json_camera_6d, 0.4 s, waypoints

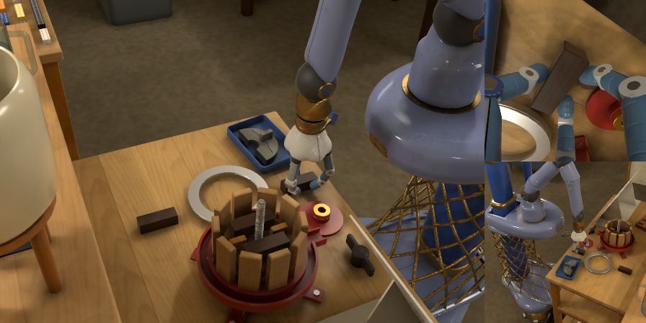R 125 42 1170, -2 74 67, 40 63 -67, 33, tips 0 -28 147, 19 12 147, -20 12 147. Base. Camera 843, 3 -74 -68
{"arm": {"position": [0.125, 0.042, 1.170], "rotation": [0.917, -0.251, 0.309, 0.397, 0.626, -0.671], "gripper": 0.033, "thumb": [0.000, -0.028, 0.147], "index": [0.019, 0.012, 0.147], "middle": [-0.020, 0.012, 0.147]}, "base": [0.000, 0.000, 0.000]}

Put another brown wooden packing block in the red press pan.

{"arm": {"position": [0.125, 0.042, 1.170], "rotation": [0.917, -0.251, 0.309, 0.397, 0.626, -0.671], "gripper": 0.013, "thumb": [0.000, -0.021, 0.145], "index": [0.017, 0.008, 0.145], "middle": [-0.018, 0.008, 0.146]}, "base": [0.000, 0.000, 0.000]}
